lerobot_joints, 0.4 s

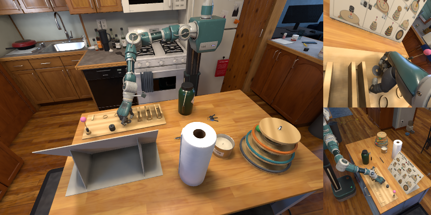R joints 7 88 -44 79 57 -22 55, 421 -627 5, 1 0 -100, 82 -57 0, 29, tips 16 16 107, 17 77 107, 6 44 74, -10 40 66, -21 39 59. Torso joints 816. Base. Camera 1122 -534 667, -76 14 -64, 21 98 -4
{"j1.pos": 6.7, "j2.pos": 88.2, "j3.pos": -44.0, "j4.pos": 79.5, "j5.pos": 57.3, "j6.pos": -22.4, "j7.pos": 55.0, "grip.pos": 30, "thumb_x.pos": 16.2, "thumb_y.pos": 16.4, "thumb_z.pos": 106.7, "index_x.pos": 16.5, "index_y.pos": 77.4, "index_z.pos": 107.0, "middle_x.pos": 6.1, "middle_y.pos": 43.6, "middle_z.pos": 74.1, "ring_x.pos": -9.9, "ring_y.pos": 40.1, "ring_z.pos": 65.9, "little_x.pos": -20.9, "little_y.pos": 39.3, "little_z.pos": 59.4, "t1.pos": 815.9, "forward.pos": 0.0, "left.pos": 0.0, "turn_left.pos": 0.0}

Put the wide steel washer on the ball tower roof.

{"j1.pos": 6.8, "j2.pos": 88.0, "j3.pos": -44.0, "j4.pos": 79.3, "j5.pos": 57.2, "j6.pos": -22.4, "j7.pos": 55.1, "grip.pos": 22, "thumb_x.pos": 16.1, "thumb_y.pos": 21.4, "thumb_z.pos": 106.7, "index_x.pos": 16.5, "index_y.pos": 72.4, "index_z.pos": 108.0, "middle_x.pos": 6.9, "middle_y.pos": 43.6, "middle_z.pos": 74.2, "ring_x.pos": -9.4, "ring_y.pos": 40.1, "ring_z.pos": 65.7, "little_x.pos": -20.6, "little_y.pos": 39.3, "little_z.pos": 59.5, "t1.pos": 815.8, "forward.pos": 0.0, "left.pos": 0.1, "turn_left.pos": 0.0}
